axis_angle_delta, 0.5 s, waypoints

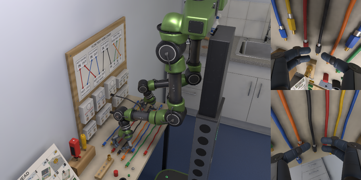R 353 -170 887, 26 -25 -93, 97 2 26, 25, tips 0 -22 129, 12 20 130, -12 20 130. L 352 281 885, 26 26 -93, -96 -1 -27, 24, tips 0 21 130, 12 -20 130, -12 -20 130. Base. Camera -260 1354 2106, 36 -76 -54, -91 -42 -1

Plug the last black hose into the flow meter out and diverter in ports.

right position: 0.0 0.0 0.0; gripper: 2.4; thumb: 0.0 0.0 0.0; index: 0.0 0.1 0.0; middle: 0.0 0.0 0.0
left position: 0.1 0.2 -3.2; rotation: -0.02 0.98 -0.18 3.6; gripper: 2.4; thumb: 0.0 0.0 0.0; index: 0.0 0.0 0.0; middle: 0.0 0.0 0.0
base: 0.0 0.0 0.0
